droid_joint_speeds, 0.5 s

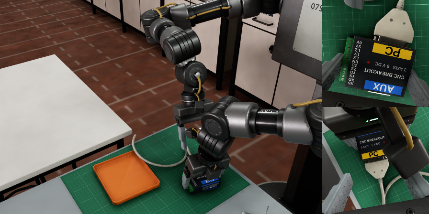R joints 73 35 -78 116 -77 -13 91, 470 -132 107, 9 33 -94, 97 -26 1, 76. L joints 80 -3 -105 72 -60 2 61, 501 -70 21, -7 -25 -97, -97 26 0, 94. Torso joints 709. Base. Camera 984 419 752, -47 -67 -57, -82 58 -1

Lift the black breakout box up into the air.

[0.00, 0.00, 0.00, 0.00, 0.00, 0.00, 0.00, 0.31, 0.16, 0.05, 0.14, 0.18, -0.16, 0.05, 0.13, 0.25, 0.000, 0.000, 0.000, 0.000]
